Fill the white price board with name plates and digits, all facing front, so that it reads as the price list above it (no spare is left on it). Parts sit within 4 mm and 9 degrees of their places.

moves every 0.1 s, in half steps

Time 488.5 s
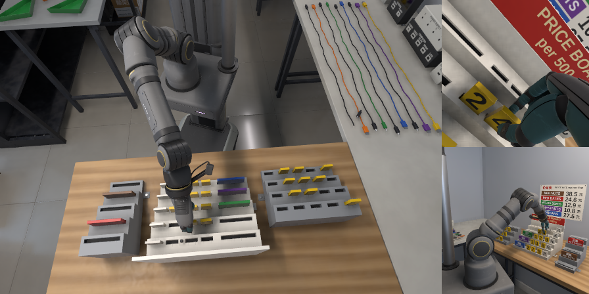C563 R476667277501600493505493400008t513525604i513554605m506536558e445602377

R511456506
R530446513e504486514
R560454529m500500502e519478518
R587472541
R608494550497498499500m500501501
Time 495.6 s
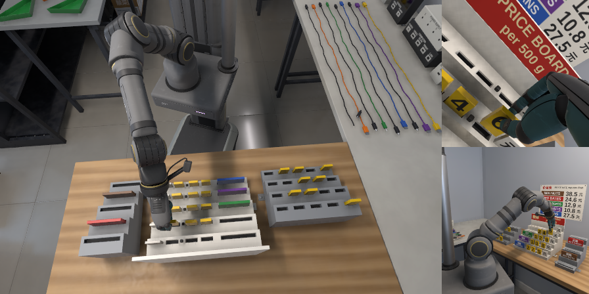C563 R463661276500600491506491401000t513530604i514547605m505538553e439601380

hold
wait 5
R499502503
R499506503499500498500
R499510503498500496500
R496512502
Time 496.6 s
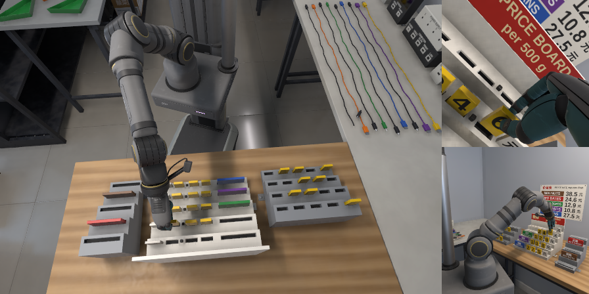C563 R464662276501600490506490401000t513530604i514547605m505538553e439601380

R498514501
R498514501
R500514500
R498516501
R498516501
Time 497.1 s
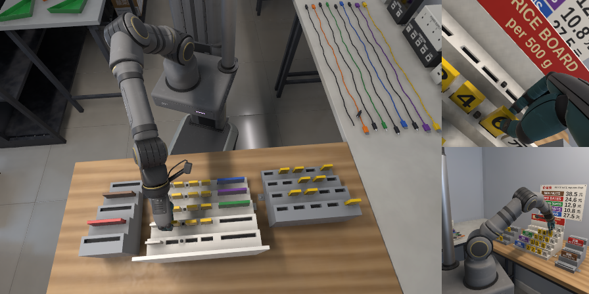C563 R464665276502600490506490401000t513530604i514547605m505538553e439601380

R498516501
R498514501
hold
hold
hold
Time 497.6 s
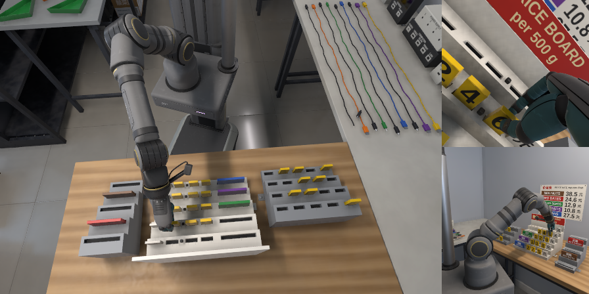C563 R463667276502599490506490401000t513530604i514547605m505538553e439602380

hold
Rt501505499i501495498
Rt500502500i500498500
Rt500499500i500501500
R500500500t500499500i500501500
Rt500498500i500502500
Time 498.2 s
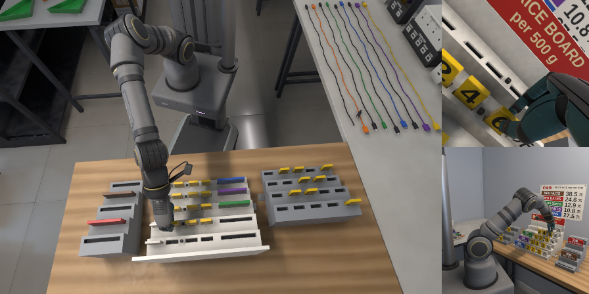C563 R463667276502599490506490401001t513529604i514548605m505538553e439602380

Rt500498500i499503500
Rt500497500i499503500
Ri499504500m500500502
Rt500498500m500499506
Rt500498500i500503500m500499504
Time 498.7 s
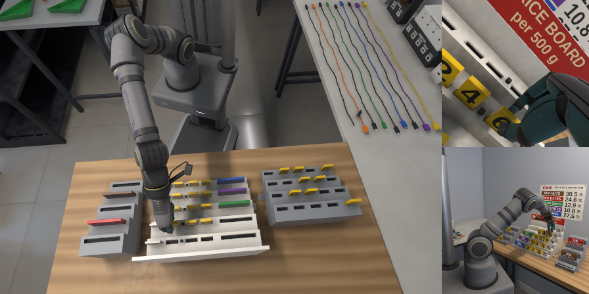C563 R464667276502599490506490401007t513526604i513553605m506537556e439602379

R498496501m500498504
R498486501m500499503
R494470501m500499503
R475458502m500500502
R449450502498500501500m500500502
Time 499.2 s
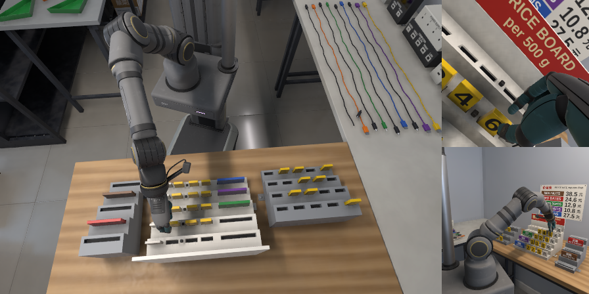C563 R462663276502599490506490401008t513525604i513554605m506535560e439601380

R412456503
R382466505498498501500m500501501
R363480506m500501501
R355488507e428530520
R356494505
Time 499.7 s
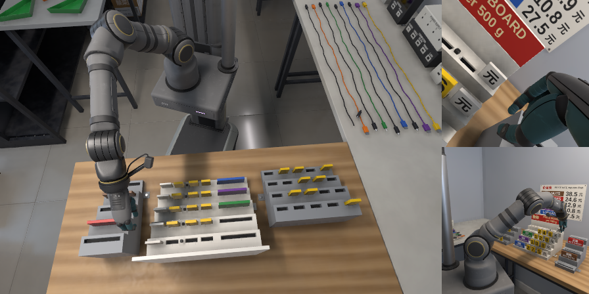C563 R439658277502599489507489401008t513525604i513554605m506536562e428603385

R359500506
R376514505
R400530506498498501500
R436544503
R468548501
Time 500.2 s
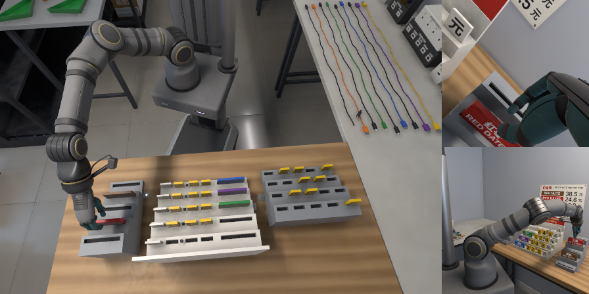C563 R418662277502599489507489401008t513525604i513554605m506536562e418611386

R489542500
R498528501
R500516500
hold
R500502500
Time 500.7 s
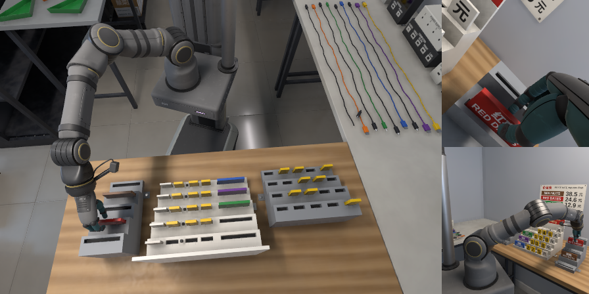C563 R417667277501599489507489401008t513525604i513554605m506536562e417612386

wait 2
Rt500504500i500495500
hold
Ri500495500
Rt500503500i501495500
Rt500503500i501495500
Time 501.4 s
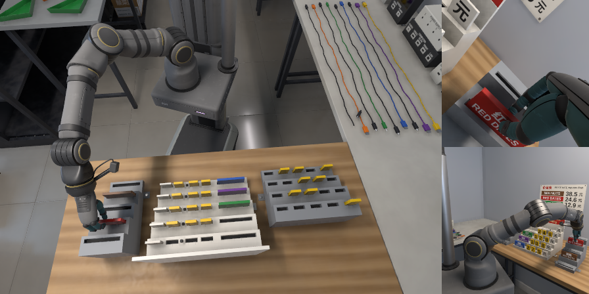C563 R417667277501599489507489401001t513529604i513549606m506536562e417612386

Rt500503500i501495500
Rt500501500i500498499
Rt501504499i501494498m500500499
Rt501507497i501492496m500500497
hold
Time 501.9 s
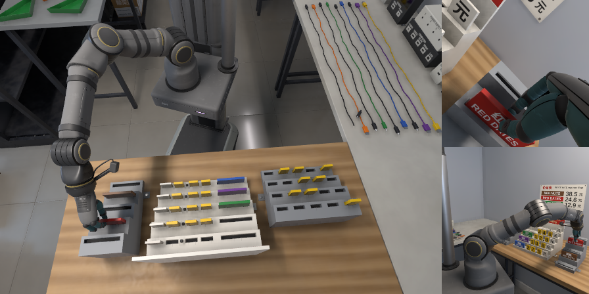C563 R417667277501599489507489401000t513529604i514546605m506536561e417612386

R500492500t500509497i501492497m500500497
R500478500i501493498m500500497
R500456500
R504434500t501508498m500500497
R520416500
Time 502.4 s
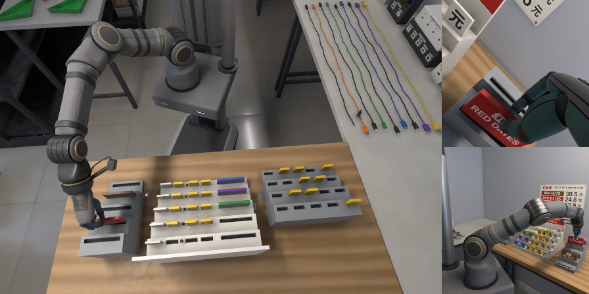C563 R417662277501599489507489401000t512530604i514546605m506536557e418611386

R548408501501500502500
R579416501i501491497m500500498e538460503
R609438501e545458503
R625466503
R633484502502502499500m500501499
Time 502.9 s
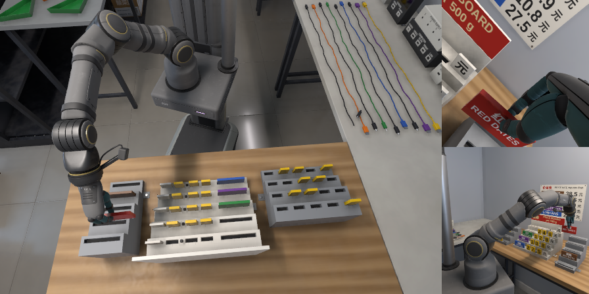C563 R432647278500599489508489401000t513530604i514546605m506537554e425603387

R636496503
R638500502
R638502502
R639502504
R638500502
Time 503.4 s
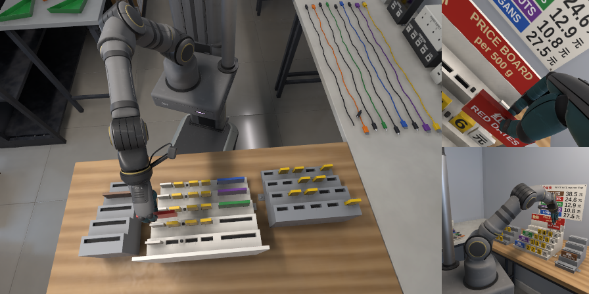C563 R460647278501599490506490401000t513530604i514546605m506538553e437598385

R638500502e559496479
R636500503e559504475
R636502503e560510472
R636508503e564514471
R632514503500502500500e565518468
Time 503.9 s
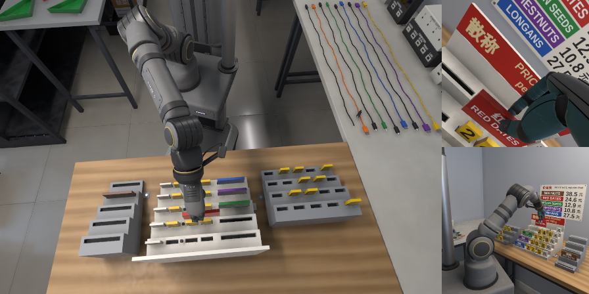C563 R487648278501599490506490401000t513530604i514546605m506538553e450598380

R621528503
R598542501
R571552502
R540556502
R518548501
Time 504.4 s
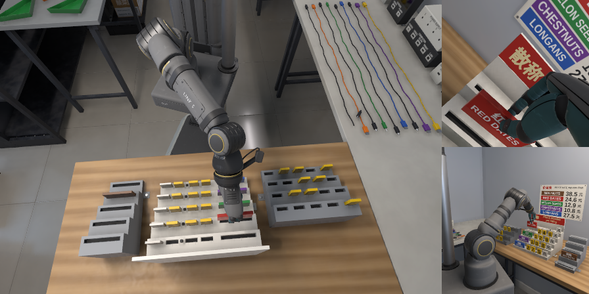C563 R507656279500600490506490401000t513530604i514546605m506538553e460602375

R504536500
R500520500
R498508501
hold
hold
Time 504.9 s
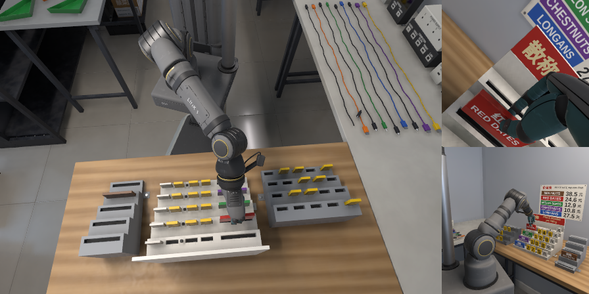C563 R508661279500599490506490401000t513530604i514546605m506538553e460603374

R498498501
hold
R498500501502500499500
R498504501501502497500
R497508499500506496500
R497512499500506496500
R497514499
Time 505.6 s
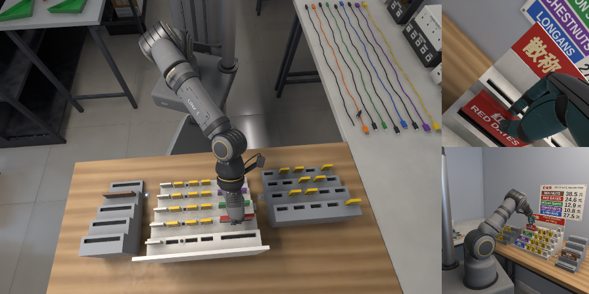C563 R508662279502600490503490401000t513530604i514546605m506538553e460603374

R496514502
R496514502
R498514501
R498514501
R498514501
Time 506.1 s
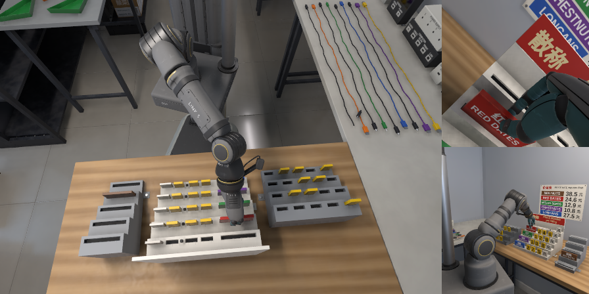C563 R507665279502600491503490400000t513530604i514546605m506538553e461604374

R498512501
R498508501
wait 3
Rt501505498i501495498
Rt500501500i500499500
Rt500499500i500501500
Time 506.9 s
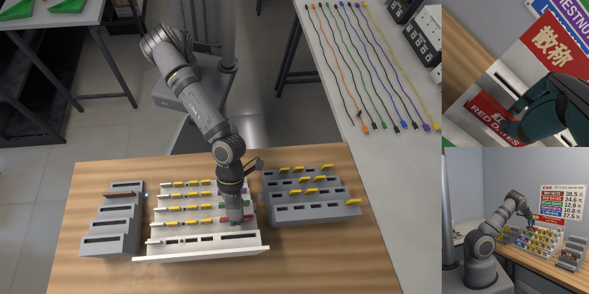C563 R507667279502600491503490400001t512528604i513547606m506538553e461604373

Rt500499500i500501500
Rt500498500i500502500
Rt500498500i499503500
Rt500495500i499507500m500500502
Rt500496500m500499504
Rt501498500
Rm500498504
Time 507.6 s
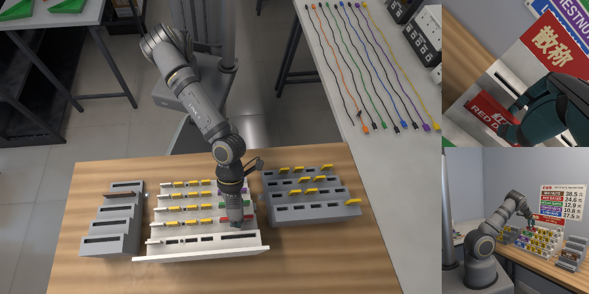C563 R507667279502600491503490400009t512524604i513554606m506537557e461604373

R498494501m500498504
R498484501
R503472503m500500502
R520462511
R544460521
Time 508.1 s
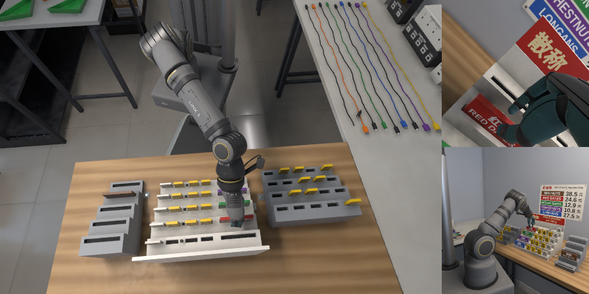C563 R508664279502600491503490400008t513524604i513555606m506535561e461603374

R573470534498498501500m499501501
R595484544
R608498550498496501500
R613508552m500501501
R616512553e558518499
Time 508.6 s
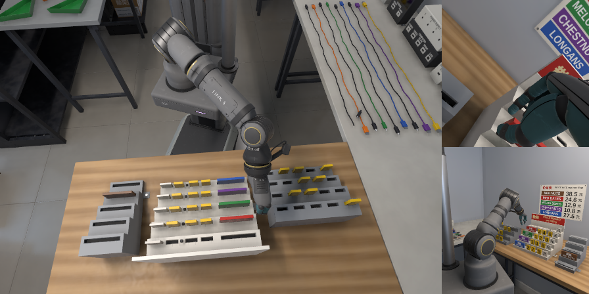C563 R526661287502599490504490401009t513524604i513555606m505536562e470603376

R616514553500498500500e560524498
R613518552499498503500e562530497
R605526549e563534499
R587536541498496501500e556532500
R563546532
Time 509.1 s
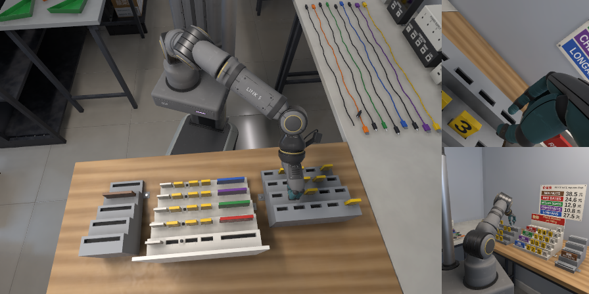C563 R548665297501599489506489401009t513524604i513555606m505536562e482608376

R536550517
R517546508500498500500
R503536503
R498524501
hold
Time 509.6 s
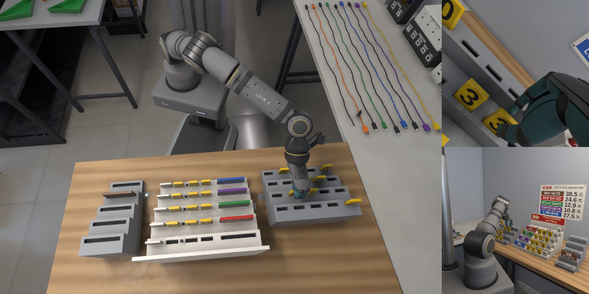C563 R553674300501599489507489401009t513524604i513555606m505536562e486612375

hold
hold
Ri500497500
Rt500505500i501493500
hold
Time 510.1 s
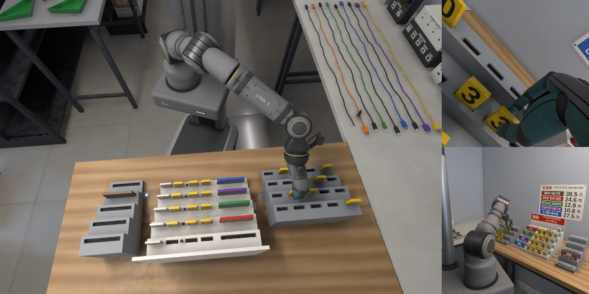C563 R553674300501599489507489401005t513526604i513551606m505536562e486612375

Ri501493499
Rt500504500i501493499
Rt500504500
Rt500502499i500498499
Rt500506497i501494497m500500498
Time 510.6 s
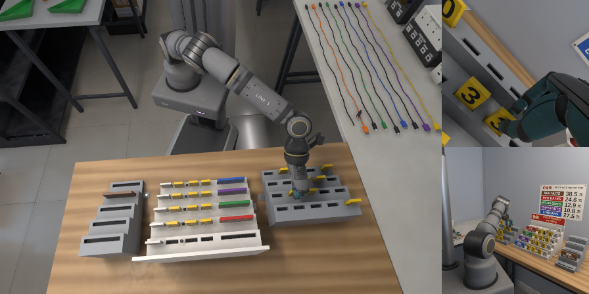C563 R553674300501599489507489401000t513529605i514546606m505537562e486612375

Rt500508497i501493497m500500497
R498490501
R498476501i501493498m500500497
R495452498t501507498
R490430496m500500497
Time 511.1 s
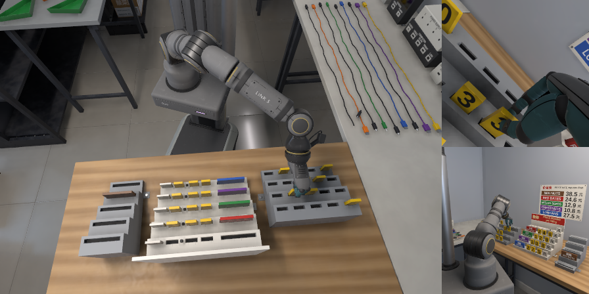C563 R553670299501599489507489401000t513529604i514546605m505537558e485611376

R467418484
R442414470
R411426455m500500498
R395442447
R384462441
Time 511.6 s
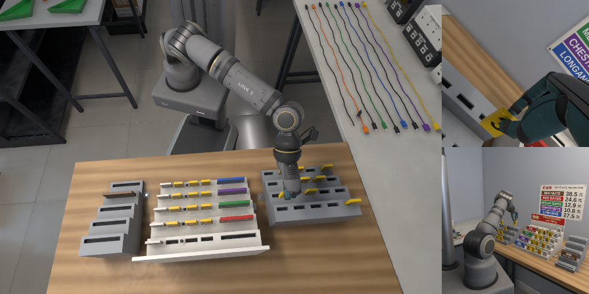C563 R540656292501599489507489401000t513529604i514546605m505537555e478605377

R378472439503502501500m500500498
R376476438
R376478438e439500485
R376478438m500501499
R376478438
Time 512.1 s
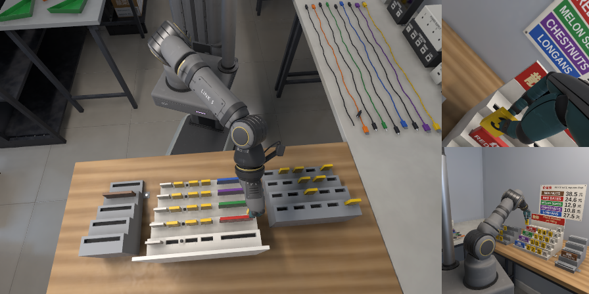C563 R516651280501600490506490401000t513529604i514546605m505537553e466604374

R377480437
R378482439500502500500
R387488444
R398496450
R420508460
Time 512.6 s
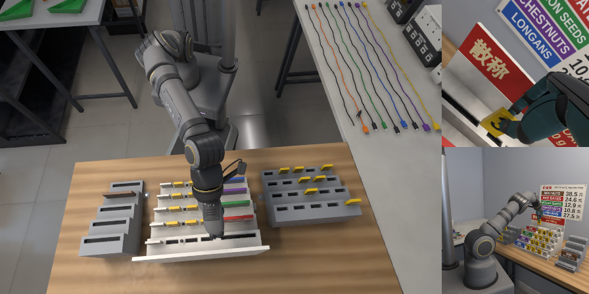C563 R493649268500600491506491401000t513529604i514546605m505538553e457608371

R443520472
R465524484
R482522493
hold
R498508501
